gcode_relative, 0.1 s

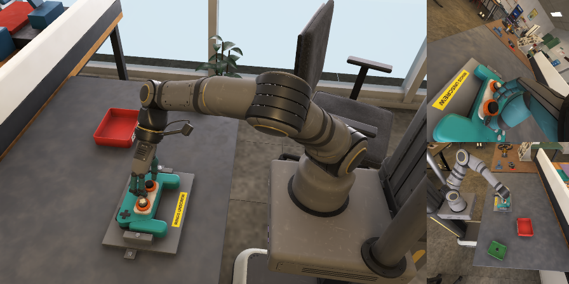R 475 62 942, 0 -1 -100, 29 96 -1, 38, tips 13 14 104, 20 65 105, 5 64 105. Base. Camera 263 524 1560, 8 -71 -70, -99 -13 1

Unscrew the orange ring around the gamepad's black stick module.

G91 G1 X-0.9 Y0.4 Z-0.6 A-0.1 B0.1 C-13.1 S38.4
